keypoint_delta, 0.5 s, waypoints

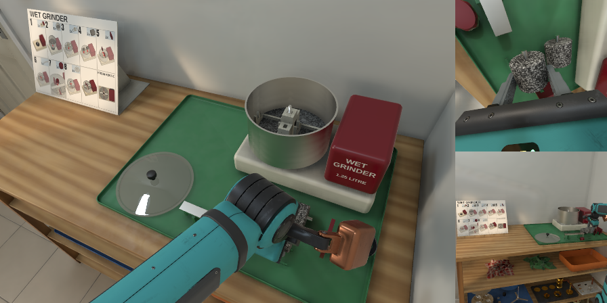R 58 592 277, 23 94 25, 44 -33 84, 55. Base. Camera 667, -8 75 66, 99 10 0

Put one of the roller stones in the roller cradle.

R510332641484495470478524458
